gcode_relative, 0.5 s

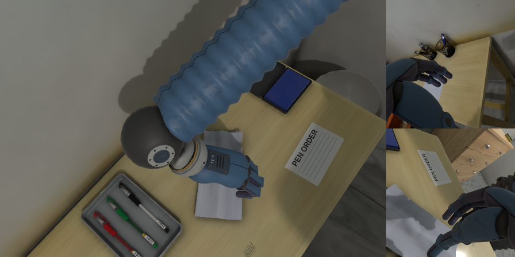R 402 -555 58, 3 -1 -100, -97 23 -3, 52, tips 15 8 144, 23 75 143, 6 74 142, -11 76 138. L 752 -5 240, 0 0 -100, -100 0 0, 116, tips 15 27 139, 23 -111 142, 6 -111 142, -10 -112 137. Camera 416 -375 670, 5 -44 -90, -99 8 -10

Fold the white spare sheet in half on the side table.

T1 G91 G1 X-8.7 Y3.5 Z20.9 A0.0 B0.0 C0.0 S59.3
T1 M100 (thumb) -0.1 -4.9 -1.0
T1 M100 (index) 0.0 5.4 0.3
T1 M100 (middle) 0.1 5.6 -0.3
T1 M100 (ring) 0.0 4.9 0.0
T2 G91 G1 X0.2 Y-0.8 Z-0.2
